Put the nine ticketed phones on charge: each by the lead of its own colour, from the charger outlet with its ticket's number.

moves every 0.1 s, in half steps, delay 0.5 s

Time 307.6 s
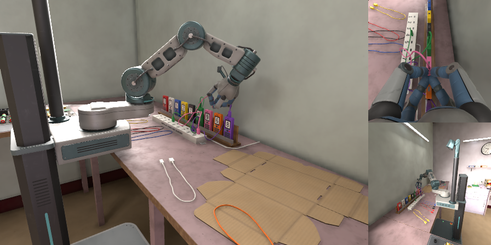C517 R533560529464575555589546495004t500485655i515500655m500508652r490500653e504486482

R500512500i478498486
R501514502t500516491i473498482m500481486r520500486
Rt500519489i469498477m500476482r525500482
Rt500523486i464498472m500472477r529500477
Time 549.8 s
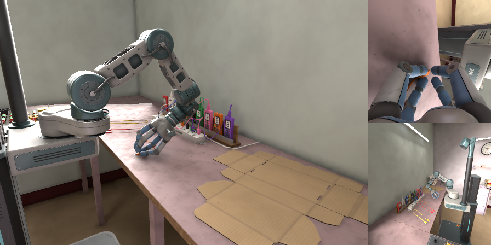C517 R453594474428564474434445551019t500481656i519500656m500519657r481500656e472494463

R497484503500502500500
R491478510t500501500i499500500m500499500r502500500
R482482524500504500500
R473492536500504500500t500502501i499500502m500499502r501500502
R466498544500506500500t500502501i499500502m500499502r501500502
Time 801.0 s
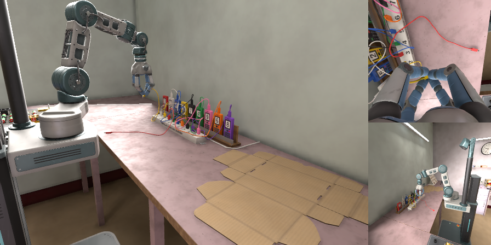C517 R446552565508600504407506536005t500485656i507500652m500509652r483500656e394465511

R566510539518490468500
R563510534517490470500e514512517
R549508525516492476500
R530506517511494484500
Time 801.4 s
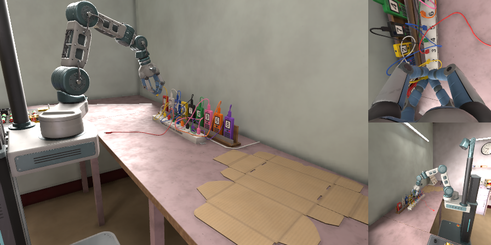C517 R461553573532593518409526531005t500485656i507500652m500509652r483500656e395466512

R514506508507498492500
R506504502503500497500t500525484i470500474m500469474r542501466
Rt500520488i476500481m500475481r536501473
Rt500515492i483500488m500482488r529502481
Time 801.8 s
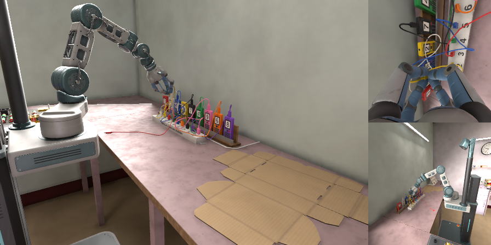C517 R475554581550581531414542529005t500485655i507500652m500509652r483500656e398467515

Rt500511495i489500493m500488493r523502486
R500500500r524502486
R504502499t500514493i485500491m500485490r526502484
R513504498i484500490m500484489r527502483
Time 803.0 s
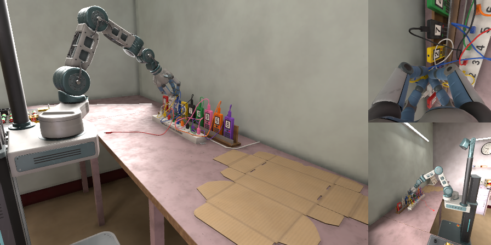C517 R485557582553577535416546528007t500483657i508500653m500510653r483500656e403469517

R502514499r527502483
R501514498r527502483
R500514500r527502483
R498516499t500518489i479500485m500479485r532502478
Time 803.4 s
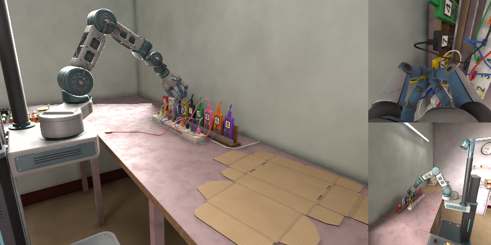C517 R494560581554577535416547527007t500483657i508500653m500510653r483500656e411472519

Rt500522487i475500481m500474481r537502473
R499514498t500525484i471500476m500470476r541502468
Rt500528482i467500471m500466471r544501462
Rt500531478i464500465m500463465r547501456
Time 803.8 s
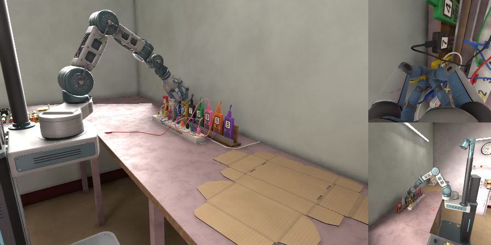C517 R495563581554576536416547527007t500483657i508500653m500510653r483500656e413473520

Rt499532477i463500463m500462462r549501453
R498514499m500462463r548501454
R497518497r548501454
R497520497r548501454
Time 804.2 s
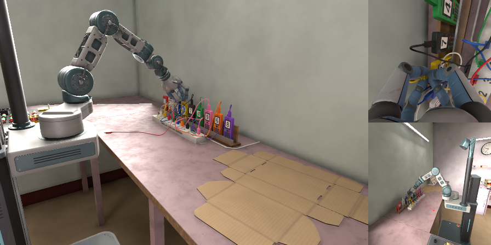C517 R495563581555576536416547527006t500484656i508500652m500509653r483500656e413473520

R498520499r548501454
Rr548501454
R499520498r548501454
R497520497r548501454
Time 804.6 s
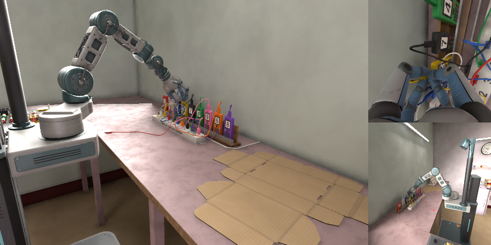C517 R495563581555575536416548527005t500484655i507500652m500509652r483500656e414473520

Rr548501454
Rr548501453
Rt500533475r547500456
hold
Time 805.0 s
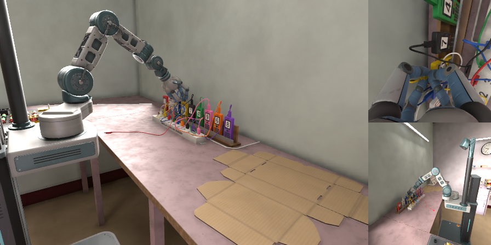C517 R495563581555575536417548528005t500484655i507500652m500509652r483500656e414473520

hold
hold
hold
R498522499
hold
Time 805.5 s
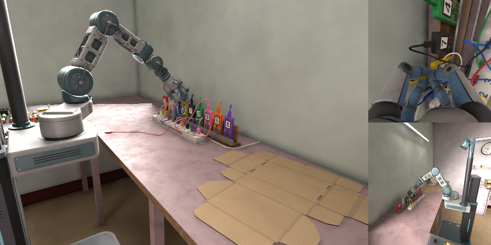C517 R495563581555575536417548528005t500485655i507500652m500509652r483500656e414473520

hold
R497522497
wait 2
R498522499
R498522501
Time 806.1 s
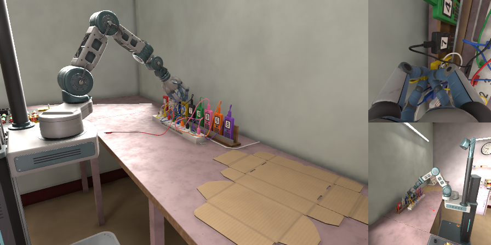C517 R495564581555575536417548528005t500485655i507500652m500509652r483500656e414473520

R496522501
R494522498
R492522498
R493522496
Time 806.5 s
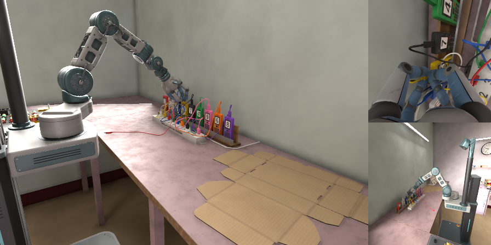C517 R495564581555575536417548528005t500485655i507500652m500509652r483500656e414473520

R495522494
R497522495
R499522496
R501522498
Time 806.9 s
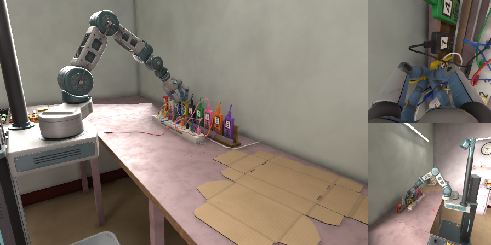C517 R495564581555575536417548528005t500485655i507500652m500509652r483500656e414473520

R502522499
R502522499
hold
hold
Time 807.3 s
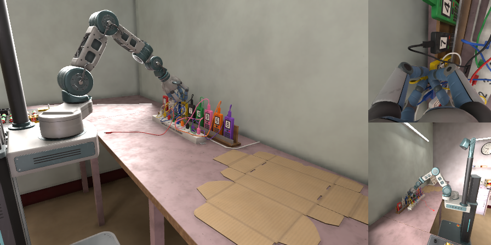C517 R495564581555575536417548528005t500485655i507500652m500509652r483500656e413473520

R496516499497500503500
R496516499
hold
hold
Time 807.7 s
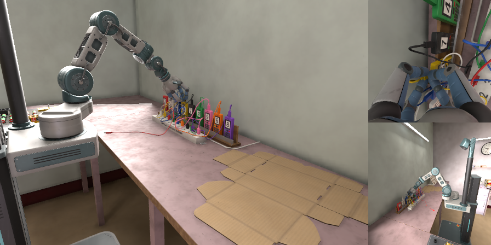C517 R495564581555575536417548528005t500485655i507500652m500509652r483500656e414473520

R496520499
R496524499
hold
hold
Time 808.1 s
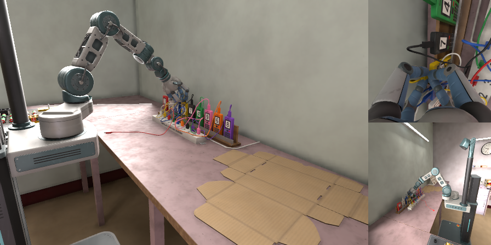C517 R495565581555575536416548527005t500485655i507500652m500509652r483500656e414473521

R498516499
R498506499
R498498499
R498492499
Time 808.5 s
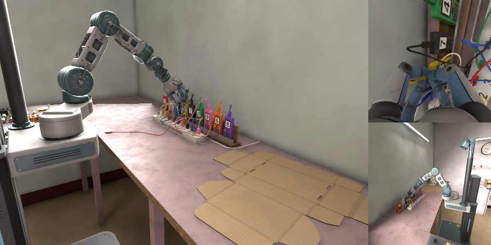C517 R495565581555575536417548528005t500485655i507500652m500509652r483500656e414473521

R498490499
hold
hold
R500490500
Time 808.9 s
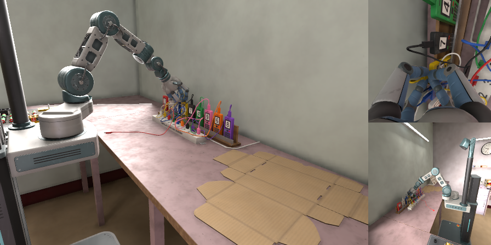C517 R495565581555576536416547527005t500485655i507500652m500509652r483500656e414473521

R500488500
hold
hold
R497494497t500529479i467500469m500465468r544500462
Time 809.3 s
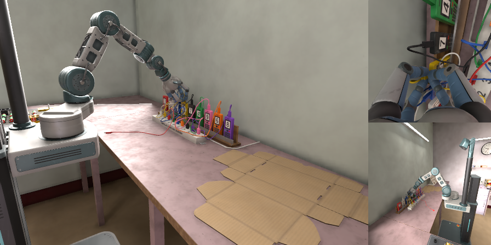C517 R495564581553577535416546527005t500485655i507500652m500509652r483500656e414473520

R497500497t500515491i484500488m500482487r527500482
Rt500497500i509500502m500507501r502500498
R497500497t500490502i518500505m500516504r492500501
R493496496t500490502i517500505m500515504r491500501
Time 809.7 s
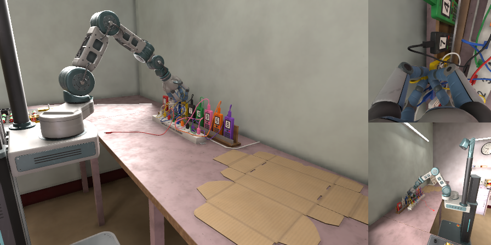C517 R495564581553577535415546527005t500485655i507500652m500509652r483500656e414473520

R488492490t500491502m500511504r492500501
R476486482t500497501r495500501
R465478477499500502500r499500500
R452470471499500504500t500502500r501500500
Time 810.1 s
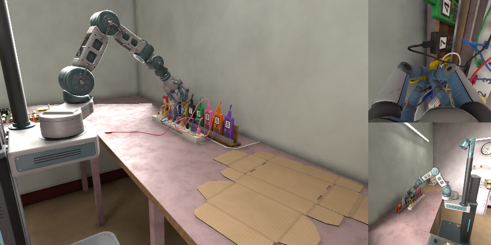C517 R495564581554577535416547527008t500483655i509500652m500510653r482500656e414473520

R441466468498502508500
R431472467493506515500
R424484469489508522500
R418496473484510526500e455494489
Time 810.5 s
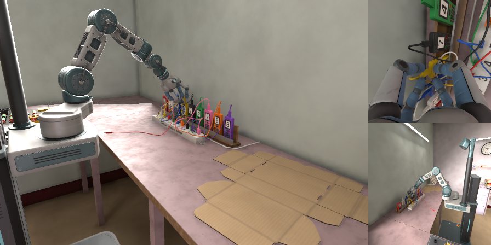C517 R492562579554576535416547527032t500473658i525500657m500524657r473500657e411471518

R415502477481512530500
R411504477480512532500
R415506477481512534500
R416506475483514535500
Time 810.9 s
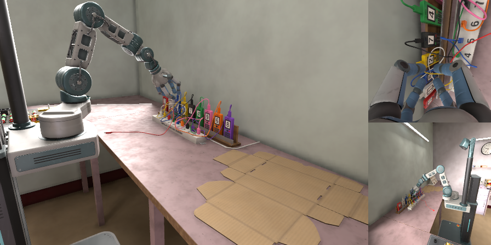C517 R480555572550580533414543528031t500475658i525500657m500525657r474500657e400466511

R415506477483514535500
R413514476483512535500
R415524477483512537500
R417538477485512537500
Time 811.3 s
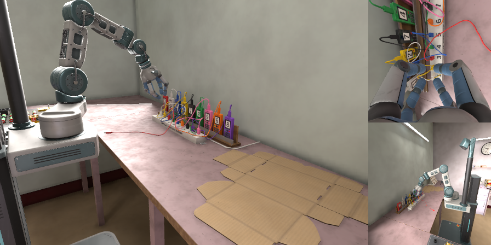C517 R462555567535591520409529530031t500475658i525500657m500525657r474500657e392465509

R418548475487512536500
R418554475487512536500
R418556475487512538500
R420558476488514538500
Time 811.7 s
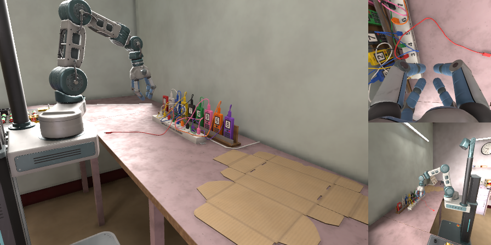C517 R443557561514599506408510537031t500475658i525500657m500525657r474500657e390464508

R420560474491514537500e532518526
R422556474492512535500
R427552478493510531500
R447540482494508525500
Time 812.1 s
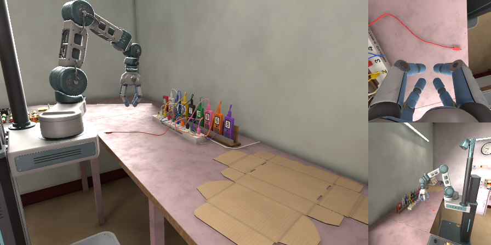C517 R425566556489599496411492545031t500475658i525500657m500525657r474500657e392465510

R466524488497506518500
R483510493500504508500
hold
R500500500
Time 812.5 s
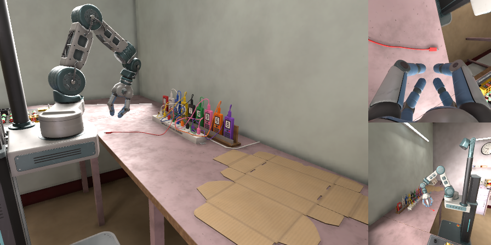C517 R407578551463593491420474554031t500475658i525500657m500525657r474500657e399469516

hold
hold
R502502494500500506500
R504508487498500512500
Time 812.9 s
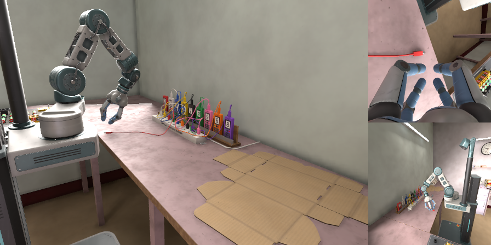C517 R399584548451587491427465559031t500475658i525500657m500525657r474500657e404472519

R508514475496500522500
R510518467495500532500
R510522466493500536500
R510524467495500532500
R504522474495500524500
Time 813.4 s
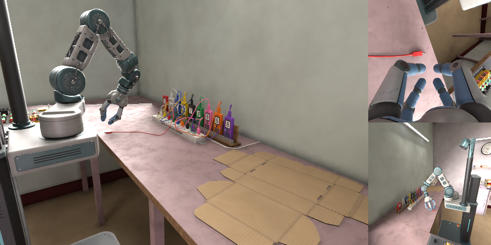C517 R399584548450586491427464559031t500475658i525500657m500525657r474500657e405472519

R503522484497500516500
R502522492
R502518499
R500512500
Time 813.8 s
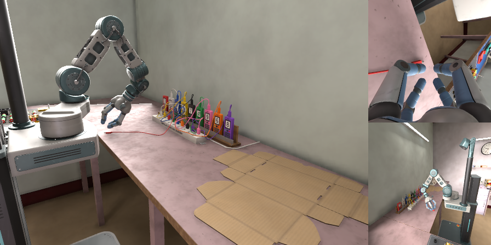C517 R400587541433574488436452560031t500475658i525500657m500525657r474500657e421479522

R500510500
hold
Rt500497501
Rt500495501r496500502
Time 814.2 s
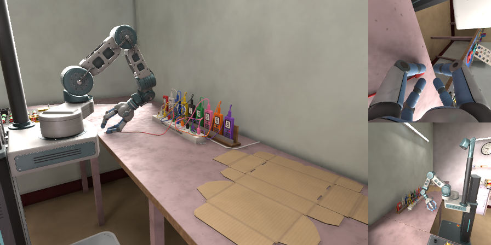C517 R401592537424564486443446561031t500475658i525500657m500525657r474500657e432487524

Rt500495502
Rt500502502i495500500m500495500r502500502
Rt500507502i490500500r507500502
Rt500503501m500495500r502500501
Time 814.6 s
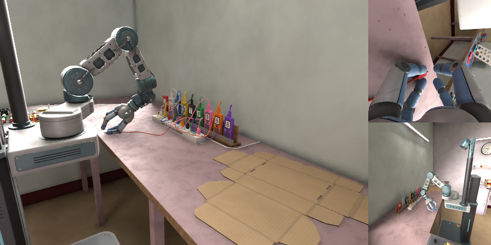C517 R401593537425564486443446561028t500478656i525500657m500525657r477500656e432487524

Rt500498500i495500500m500495500r497500501
Ri497500500m500495500
Rt500502499i499500499m500498499r502500499
Rt500505499i496500498m500497498r505500499
hold
Rt500504499
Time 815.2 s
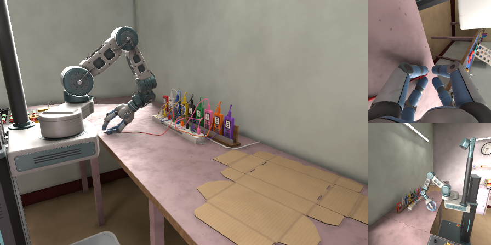C517 R401594537425564486442446561020t500482658i518500657m500521658r481500658e432488524

hold
hold
R490500497500496500500
R480498492500490500500
